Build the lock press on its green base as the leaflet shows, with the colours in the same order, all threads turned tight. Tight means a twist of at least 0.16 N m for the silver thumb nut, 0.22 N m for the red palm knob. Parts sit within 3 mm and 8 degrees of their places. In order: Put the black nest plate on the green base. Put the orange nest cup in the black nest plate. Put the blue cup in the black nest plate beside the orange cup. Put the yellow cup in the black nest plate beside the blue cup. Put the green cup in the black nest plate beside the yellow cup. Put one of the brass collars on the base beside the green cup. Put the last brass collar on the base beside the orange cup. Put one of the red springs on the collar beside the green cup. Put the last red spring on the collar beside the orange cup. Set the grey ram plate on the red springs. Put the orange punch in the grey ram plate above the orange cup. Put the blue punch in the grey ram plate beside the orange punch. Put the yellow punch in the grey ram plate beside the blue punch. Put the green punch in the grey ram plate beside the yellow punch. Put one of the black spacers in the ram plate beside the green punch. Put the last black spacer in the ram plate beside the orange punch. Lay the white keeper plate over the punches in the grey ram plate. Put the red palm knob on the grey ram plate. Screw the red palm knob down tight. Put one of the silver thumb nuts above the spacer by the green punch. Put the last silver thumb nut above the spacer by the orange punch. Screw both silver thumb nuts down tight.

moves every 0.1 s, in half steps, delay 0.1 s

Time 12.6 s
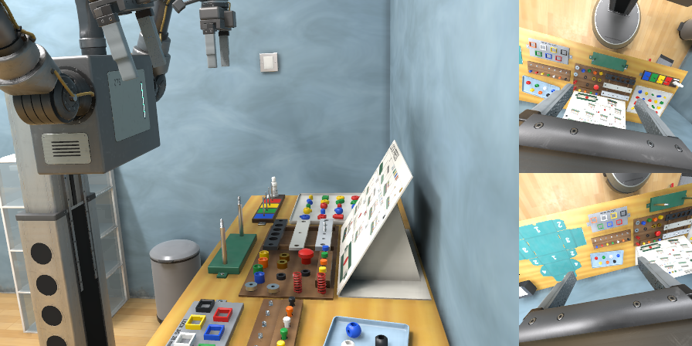C514 R459502427523597510513486598110e384445439 L476504546500600500517500599110e444428610

R473514476512490475500e426562458 L500498500
R481520483512486471500e431574456
R489526489514484469500e439584454
R498532498514482471500e451592455
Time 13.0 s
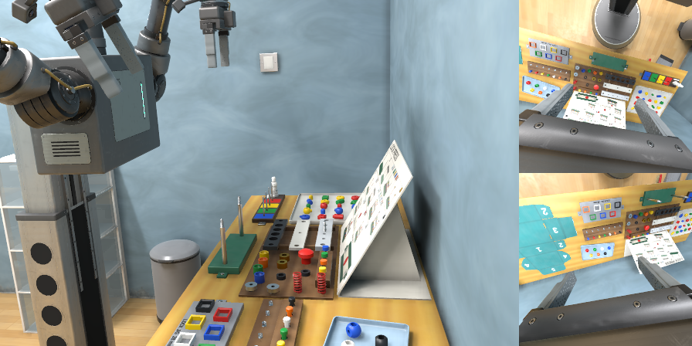C514 R454506422540589522500476597110e369458430 L476504546500600500517500599110e444428610

R508536508512480471500e467596456
R517544519512476473500e479602457
R526554534512472473500e495606458
R533562548509468477500e514604461
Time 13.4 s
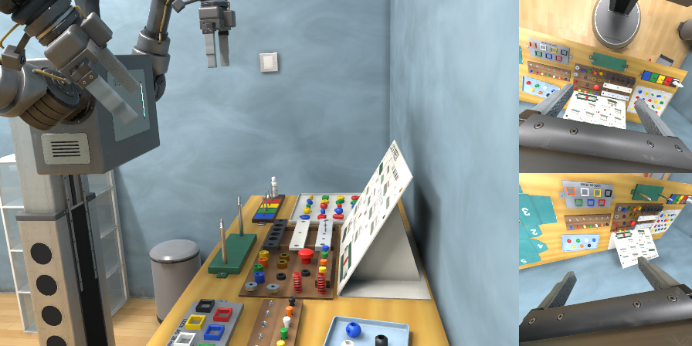C514 R455515424553576537479469593110e361479420 L476504546500600500517500599110e444428610

R540564563507464478500e534602464
R548562577505462482500e550594467
R551558593503458482500e566586472
R550550605501456482500e577572479
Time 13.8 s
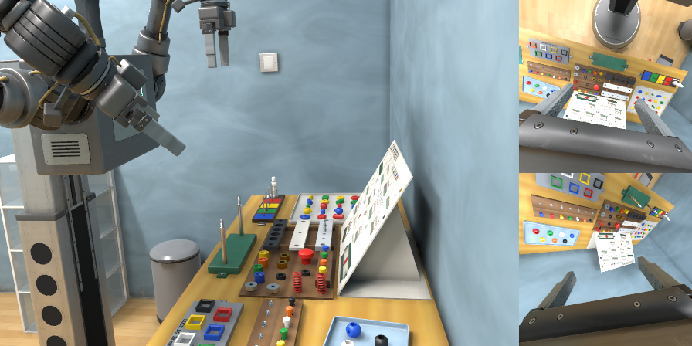C514 R464528438552566555451470582110e367500412 L476504546500600500517500599110e444428610

R549540613497454482500
R541530613493454484500e591544491
R535522612491454483500e594528498
R528512610489456481500e590514501
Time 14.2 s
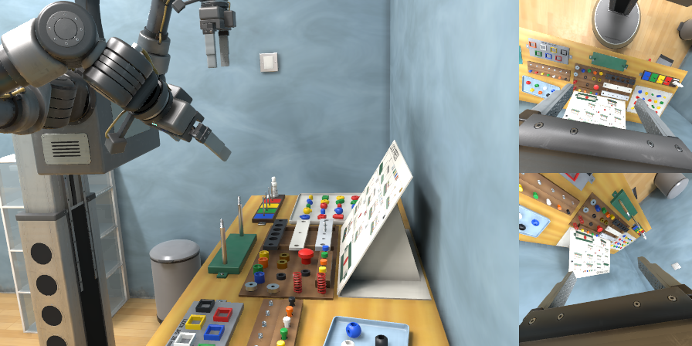C514 R474536461539562568423480561110e385513409 L476504546500600500517500599110e444428610

R520508603487458483500e588502505
R512506597485460483500e581492513
R507504585485462485500e577484513
R504504574485466487500e569476514
